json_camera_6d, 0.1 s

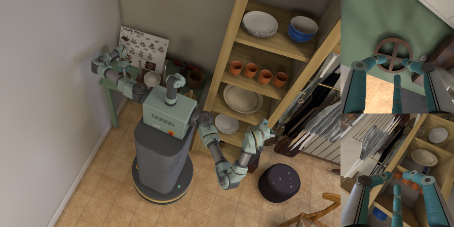R 518 79 1422, 55 -17 82, -76 -51 41, 30, tips 0 -23 147, 20 11 147, -20 11 147. L -374 -342 2156, -6 54 84, 78 -50 38, 45, tips 0 21 147, 31 -18 147, -31 -18 147. Base. Camera 1713, 6 -54 -84
{"right": {"position": [0.518, 0.079, 1.422], "rotation": [-0.343, 0.846, 0.408, -0.760, -0.506, 0.408], "gripper": 0.030, "thumb": [0.000, -0.023, 0.147], "index": [0.020, 0.011, 0.147], "middle": [-0.020, 0.011, 0.147]}, "left": {"position": [-0.374, -0.342, 2.156], "rotation": [-0.628, -0.672, 0.392, 0.776, -0.505, 0.379], "gripper": 0.045, "thumb": [0.000, 0.021, 0.147], "index": [0.031, -0.018, 0.147], "middle": [-0.031, -0.018, 0.147]}, "base": [0.000, 0.000, 0.000]}

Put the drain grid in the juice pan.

{"right": {"position": [0.518, 0.079, 1.422], "rotation": [-0.344, 0.845, 0.409, -0.760, -0.507, 0.407], "gripper": 0.030, "thumb": [0.000, -0.023, 0.147], "index": [0.020, 0.012, 0.147], "middle": [-0.020, 0.012, 0.147]}, "left": {"position": [-0.374, -0.342, 2.156], "rotation": [-0.628, -0.672, 0.392, 0.776, -0.505, 0.379], "gripper": 0.044, "thumb": [0.000, 0.018, 0.146], "index": [0.031, -0.018, 0.147], "middle": [-0.031, -0.018, 0.147]}, "base": [0.000, 0.000, 0.000]}
